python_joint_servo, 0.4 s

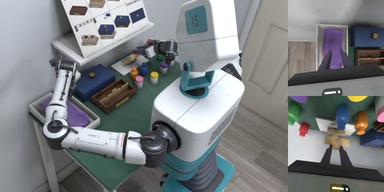R joints 37 65 -45 109 -152 48 52, 622 -367 132, 84 -2 -54, 2 100 0, 30. L joints 87 34 -83 85 78 -79 -122, 602 150 141, 30 -12 -95, 10 -98 15, 37. Torso joints 328. Base. Camera -263 754 1194, 41 -58 -70, -76 -64 8
right.servo_j([0.647, 1.143, -0.778, 1.900, -2.647, 0.842, 0.909])
right.gripper.move(0.030)
left.servo_j([1.515, 0.592, -1.442, 1.475, 1.354, -1.375, -2.131])
left.gripper.move(0.037)
torso.move(0.328)
base.move(0.000, 0.000, 0.000)

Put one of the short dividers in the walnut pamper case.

right.servo_j([0.647, 1.184, -0.828, 2.039, -2.589, 0.777, 0.841])
right.gripper.move(0.000)
left.servo_j([1.514, 0.591, -1.443, 1.475, 1.353, -1.374, -2.131])
